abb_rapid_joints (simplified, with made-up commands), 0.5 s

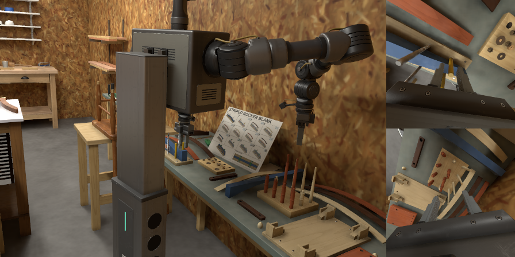R joints 107 43 -125 119 -64 0 -138, 450 -311 282, 0 0 -100, 86 51 0, 55. L joints 71 49 -114 109 -57 -23 -32, 387 335 91, 0 0 -100, 4 -100 0, 30. Torso joints 895. Base. Camera -744 -962 667, 65 71 -27, 74 -67 5
T_ROB_R: MoveAbsJ [107.1,43.0,-125.0,119.2,-63.9,0.0,-138.1], v10, fine, tool0;
T_ROB_R: g_MoveTo 55.2;
T_ROB_L: MoveAbsJ [70.8,48.6,-113.7,108.7,-56.7,-23.3,-31.9], v10, fine, tool0;
T_ROB_L: g_MoveTo 30.4;
Set_torso [894.8];
Set_base [0.0,0.0,0.0];

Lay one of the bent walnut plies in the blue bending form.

T_ROB_R: MoveAbsJ [103.8,41.2,-124.6,109.9,-62.8,1.4,-135.5], v80, fine, tool0;
T_ROB_L: MoveAbsJ [75.5,49.8,-112.2,113.9,-62.4,-21.3,-27.0], v80, fine, tool0;
